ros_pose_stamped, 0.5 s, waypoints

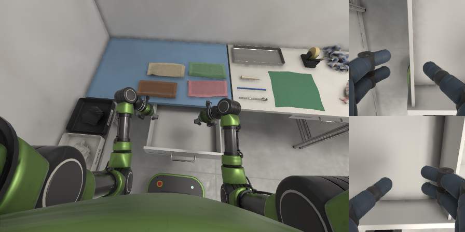R 460 -127 852, 14 -4 -99, 11 -99 5, 35, tips 0 -27 145, 12 26 147, -12 25 146. L 466 196 852, 12 5 -99, -13 -99 -7, 40, tips 0 29 145, 12 -28 147, -12 -28 146. Base. Head 6 63. Camera 95 7 1633, 45 5 -89, 10 -99 0
right_pose: {position: {x: 0.4599, y: -0.1273, z: 0.8520}, orientation: {x: 0.996, y: 0.058, z: 0.069, w: 0.023}}
right_gripper: {position: 0.0354}
right_thumb: {thumb_x: 0.0000, thumb_y: -0.0270, thumb_z: 0.1452}
right_index: {index_x: 0.0115, index_y: 0.0256, index_z: 0.1466}
right_middle: {middle_x: -0.0115, middle_y: 0.0255, middle_z: 0.1464}
left_pose: {position: {x: 0.4659, y: 0.1964, z: 0.8519}, orientation: {x: -0.996, y: 0.067, z: -0.059, w: 0.029}}
left_gripper: {position: 0.0399}
left_thumb: {thumb_x: 0.0000, thumb_y: 0.0290, thumb_z: 0.1452}
left_index: {index_x: 0.0115, index_y: -0.0279, index_z: 0.1468}
left_middle: {middle_x: -0.0115, middle_y: -0.0280, middle_z: 0.1464}
base: {forward: 0.0000, left: 0.0000, turn_left: 0.000}
head: {pan: 0.101, tilt: 1.100}

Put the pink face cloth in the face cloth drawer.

right_pose: {position: {x: 0.4942, y: -0.1330, z: 0.8517}, orientation: {x: 1.000, y: 0.006, z: 0.027, w: 0.002}}
right_thumb: {thumb_x: 0.0000, thumb_y: -0.0270, thumb_z: 0.1459}
right_index: {index_x: 0.0115, index_y: 0.0259, index_z: 0.1467}
right_middle: {middle_x: -0.0115, middle_y: 0.0251, middle_z: 0.1461}
left_pose: {position: {x: 0.4591, y: 0.1965, z: 0.8508}, orientation: {x: -1.000, y: 0.002, z: -0.026, w: 0.001}}
left_thumb: {thumb_x: 0.0000, thumb_y: 0.0297, thumb_z: 0.1456}
left_index: {index_x: 0.0115, index_y: -0.0287, index_z: 0.1470}
left_middle: {middle_x: -0.0115, middle_y: -0.0286, middle_z: 0.1466}
base: {forward: -0.0002, left: 0.0000, turn_left: 0.000}
head: {pan: 0.103, tilt: 1.100}
